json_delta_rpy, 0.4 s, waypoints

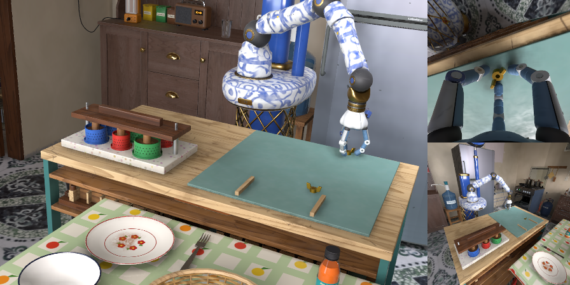R 316 474 23, 0 0 -100, 75 66 0, 37, tips 0 -27 147, 23 13 146, -23 13 146. Base. Camera 2033 747 698, -84 -39 -38, -44 90 6

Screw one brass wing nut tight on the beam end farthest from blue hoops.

{"arm": {"position": {"x": -0.1, "y": 0.0, "z": 0.7}, "rotation": {"roll": -0.1, "pitch": 0.0, "yaw": 0.0}, "grip": 0.21, "thumb": {"thumb_x": 0.0, "thumb_y": 5.0, "thumb_z": 0.0}, "index": {"index_x": -3.8, "index_y": -2.6, "index_z": 0.1}, "middle": {"middle_x": 3.3, "middle_y": -2.0, "middle_z": 0.0}}, "base": {"forward": 0.0, "left": -0.1, "turn_left": 0.0}}
